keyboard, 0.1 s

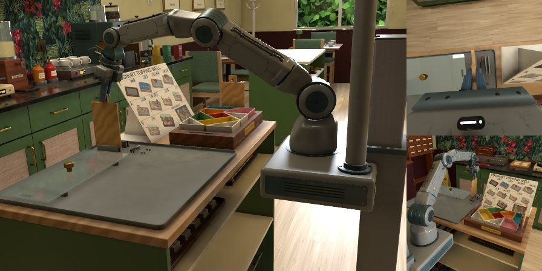R -368 285 1511, -31 94 13, 38 0 92, 8. Base. Camera 493, -1 28 96, 100 4 0

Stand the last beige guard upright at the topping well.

> d10 r17 w1 x8
